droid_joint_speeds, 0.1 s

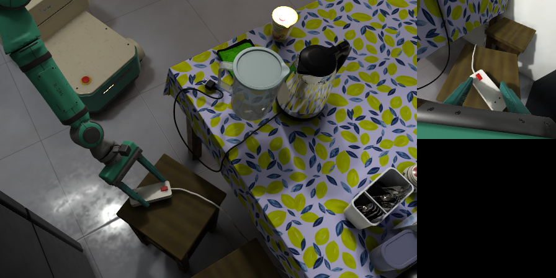R joints 57 58 -128 38 -1 13 83, 715 -339 507, 67 11 -74, 16 -99 0, 80. Camera 1053 -529 1622, -26 35 -90, 78 63 2

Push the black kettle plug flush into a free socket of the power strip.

[0.02, 0.02, -0.02, 0.07, 0.01, -0.08, 0.03, 0.40]
